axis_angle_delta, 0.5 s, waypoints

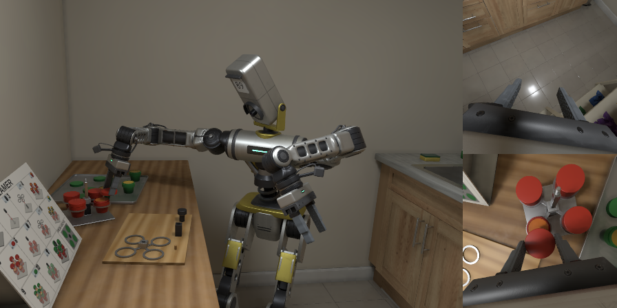R 403 -483 109, 27 -19 -94, -57 -82 1, 57. L 572 298 179, 11 58 -81, 98 -19 0, 72. Base. Camera 1516 439 607, -90 -36 -24, -38 92 4

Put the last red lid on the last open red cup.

right position: 0.0 0.0 -0.4; rotation: 0.50 -0.58 0.64 0.1; gripper: 5.5
left position: 0.0 0.0 0.0
base: 0.0 0.0 0.0
